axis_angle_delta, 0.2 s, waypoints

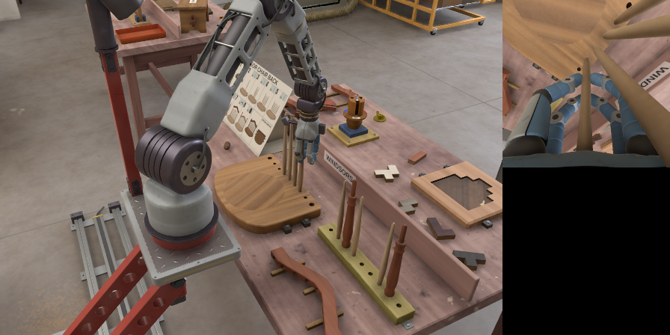R 667 229 182, 0 -2 -100, 77 64 -1, 8, tips 19 -11 146, 18 12 146, -18 6 146, -18 -5 146. Base. Camera -4 -823 1012, 34 75 -57, 91 -42 -2

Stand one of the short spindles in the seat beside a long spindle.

position: 0.0 0.0 -0.1; rotation: -0.53 -0.84 0.03 0.6; gripper: 0.9; thumb: 0.0 -0.1 0.0; index: 0.0 0.1 0.0; middle: 0.0 0.1 0.0; ring: 0.0 -0.1 0.0
base: 0.0 0.0 0.0
